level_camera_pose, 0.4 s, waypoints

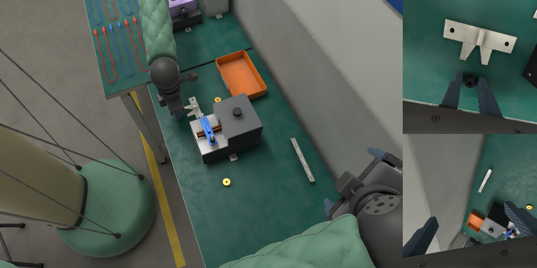R 223 507 160, 18 80 57, -58 56 -60, 110. L -163 817 519, 0 100 0, 33 0 -94, 26. Base. Camera 836, -8 88 46, 100 10 0
R556627290518580557442556440110 L459704380500600500533500406026 B500500500

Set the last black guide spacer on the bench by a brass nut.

L460694379500600500533500406026
